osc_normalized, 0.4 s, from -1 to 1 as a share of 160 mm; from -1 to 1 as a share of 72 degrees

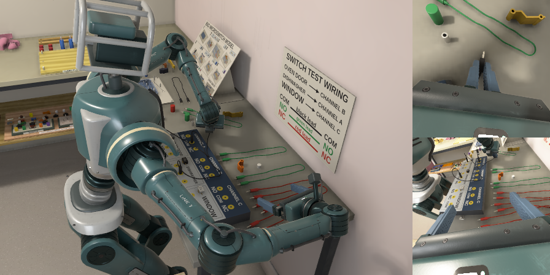R 404 -327 991, -16 92 -36, 98 17 0, 110. L 431 257 848, 27 58 -77, 90 -43 -1, 11. Base. Camera -98 -1016 1750, 31 76 -57, 93 -35 3

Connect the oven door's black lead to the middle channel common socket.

[0.000, 0.000, 0.000, 0.000, 0.000, 0.000, -1.00, -0.043, -0.146, 0.508, 0.065, 0.262, 0.087, 0.99, 0.000, 0.000, 0.000]
